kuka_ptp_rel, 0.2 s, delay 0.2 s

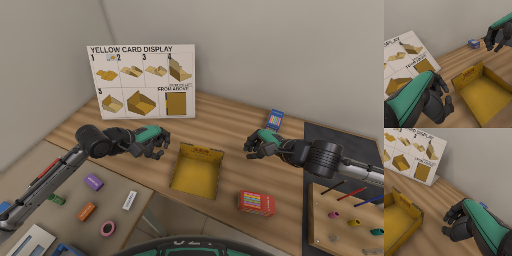R joints 12 77 -44 135 21 -42 80, 377 -182 104, 7 32 -94, 100 0 8, 10, tips 15 34 125, 21 59 126, 4 60 125, -13 60 121, -27 62 110. L joints 1 41 -22 128 44 -58 20, 377 88 108, -6 -34 -94, -90 42 -10, 1, tips 17 -36 107, 18 -59 108, 6 -44 74, -10 -40 66, -21 -39 59. Torso joints 344. Base. Head 0 49. Camera 94 1 576, 63 0 -78, 0 -100 0

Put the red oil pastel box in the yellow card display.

R: PTP_REL {A1 2.96, A2 -3.47, A3 0.97, A4 -4.24, A5 0.50, A6 -5.35, A7 -1.06}
R: GRIP(24.5)
R: SET_thumb({thumb_x 0.0, thumb_y -3.1, thumb_z 0.0})
R: SET_index({index_x 0.0, index_y 4.0, index_z 0.0})
R: SET_middle({middle_x 0.0, middle_y 3.8, middle_z 0.1})
R: SET_ring({ring_x 0.0, ring_y 3.8, ring_z 0.1})
R: SET_little({little_x 0.0, little_y 3.7, little_z 0.7})
L: PTP_REL {A1 5.24, A2 -3.88, A3 -8.40, A4 -1.18, A5 0.69, A6 -1.23, A7 -8.56}
L: GRIP(12.7)
L: SET_thumb({thumb_x 0.0, thumb_y 3.8, thumb_z 0.3})
L: SET_index({index_x -0.1, index_y -4.6, index_z 0.1})
